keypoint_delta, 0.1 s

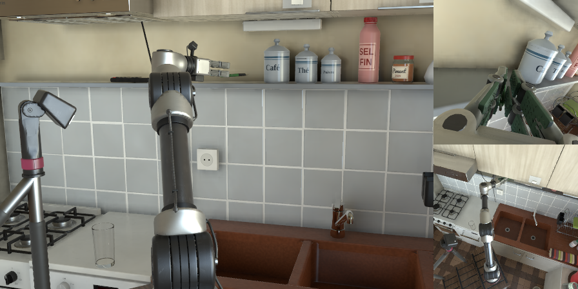R 22 67 1778, 77 12 62, 63 0 -78, 9. Camera 1483, 0 18 98, 100 2 0

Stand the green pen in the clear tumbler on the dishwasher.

R485492487505500496499501503
